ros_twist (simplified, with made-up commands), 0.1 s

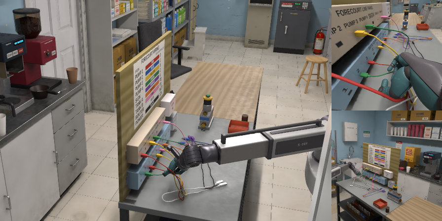R 744 269 93, 63 5 -77, -6 -99 -12, 10, tips 17 27 104, 18 69 106, 7 36 86, -9 32 80, -18 32 71. Base. Camera 367 1699 1028, 24 -89 -40, -96 -27 2

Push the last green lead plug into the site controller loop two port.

twist: {linear: {x: -0.237, y: -0.006, z: 0.004}, angular: {x: -0.04, y: 0.06, z: -0.03}}
gripper: {position: 0.010}
thumb: {thumb_x: 0.000, thumb_y: 0.000, thumb_z: 0.000}
index: {index_x: 0.000, index_y: 0.000, index_z: 0.000}
middle: {middle_x: 0.000, middle_y: 0.000, middle_z: 0.000}
ring: {ring_x: 0.000, ring_y: 0.000, ring_z: 0.000}
little: {little_x: 0.000, little_y: 0.000, little_z: 0.000}
cmd_vel: {linear: {x: 0.000, y: 0.000}, angular: {z: 0.00}}
